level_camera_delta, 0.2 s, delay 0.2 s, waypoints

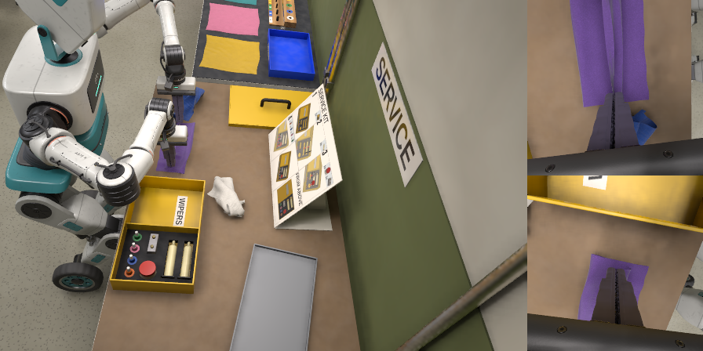R -172 1090 925, 6 99 10, -100 6 -3, 2. L -171 1091 1141, 6 100 -8, -100 5 -4, 2. Base. Camera 1131, 10 77 63, 99 -13 0

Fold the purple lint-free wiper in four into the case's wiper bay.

R515506500497499506498 L515506500501501505499 B500500500
